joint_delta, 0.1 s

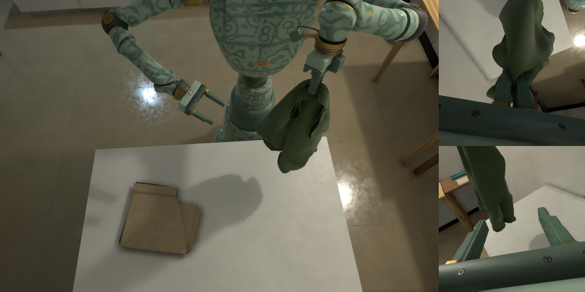R joints 21 74 -43 124 135 -20 -65, 403 -182 388, 47 84 -28, 87 -48 1, 75. L joints 102 25 -67 94 142 -138 -10, 468 94 588, 23 -7 -97, -72 66 -21, 5. Torso joints 479. Base. Camera 965 -146 1246, -45 -3 -89, 2 100 -4

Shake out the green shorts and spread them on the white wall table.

R492472493502486520485500 L498506502505509499405495 B500500500
